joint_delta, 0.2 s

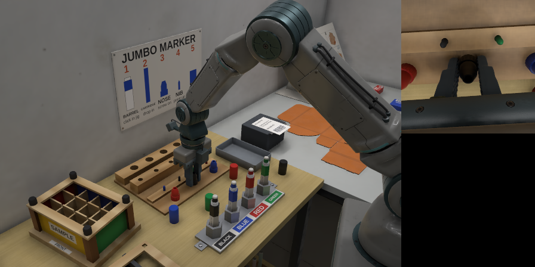R joints -3 43 -20 101 21 40 -13, 575 -106 15, 0 -1 -100, -27 -96 1, 23. Torso joints 512. Camera 204 667 652, 36 -79 -49, -91 -41 0

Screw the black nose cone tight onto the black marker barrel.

R517451543528438504357477
